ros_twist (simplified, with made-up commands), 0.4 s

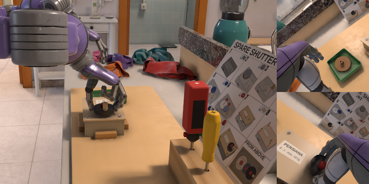R 502 -25 89, 0 1 -100, 100 0 0, 51, tips 16 11 124, 24 77 125, 6 77 125, -10 43 56. L 475 269 149, 0 0 -100, -100 1 0, 85, tips 15 3 124, 21 -96 126, 4 -97 125, -12 -98 122. Base. Camera 414 -905 445, 19 92 -33, 98 -19 3

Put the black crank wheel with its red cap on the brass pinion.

right_twist: {linear: {x: 0.000, y: 0.000, z: -0.011}, angular: {x: 0.00, y: 0.00, z: 0.00}}
right_gripper: {position: 0.036}
right_thumb: {thumb_x: 0.000, thumb_y: 0.000, thumb_z: 0.000}
right_index: {index_x: 0.000, index_y: 0.000, index_z: 0.000}
right_middle: {middle_x: 0.000, middle_y: 0.000, middle_z: 0.000}
right_ring: {ring_x: 0.000, ring_y: 0.000, ring_z: 0.000}
left_twist: {linear: {x: 0.000, y: 0.000, z: 0.000}, angular: {x: 0.00, y: 0.00, z: 0.00}}
left_gripper: {position: 0.085}
left_thumb: {thumb_x: 0.000, thumb_y: 0.000, thumb_z: 0.000}
left_index: {index_x: 0.000, index_y: 0.000, index_z: 0.000}
left_middle: {middle_x: 0.000, middle_y: 0.000, middle_z: 0.000}
left_ring: {ring_x: 0.000, ring_y: 0.000, ring_z: 0.000}
cmd_vel: {linear: {x: 0.000, y: 0.000}, angular: {z: 0.000}}
